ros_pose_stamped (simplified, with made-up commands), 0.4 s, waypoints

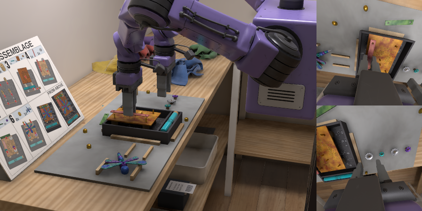R 421 -99 91, 0 0 -100, 1 -100 0, 41. L 473 80 83, 0 0 -100, 1 -100 0, 13. Base. Camera 11 1278 597, 28 -89 -36, -95 -30 1
right_pose: {position: {x: 0.4214, y: -0.0989, z: 0.0914}, orientation: {x: 1.000, y: 0.004, z: -0.001, w: 0.002}}
right_gripper: {position: 0.0409}
left_pose: {position: {x: 0.4732, y: 0.0802, z: 0.0832}, orientation: {x: -1.000, y: -0.004, z: -0.001, w: 0.002}}
left_gripper: {position: 0.0131}
base: {forward: 0.0000, left: 0.0000, turn_left: 0.000}

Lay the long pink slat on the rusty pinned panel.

right_pose: {position: {x: 0.4214, y: -0.0987, z: 0.0914}, orientation: {x: 1.000, y: 0.004, z: -0.001, w: 0.002}}
left_pose: {position: {x: 0.4721, y: 0.0779, z: 0.0789}, orientation: {x: -1.000, y: -0.010, z: -0.001, w: 0.002}}
left_gripper: {position: 0.0093}
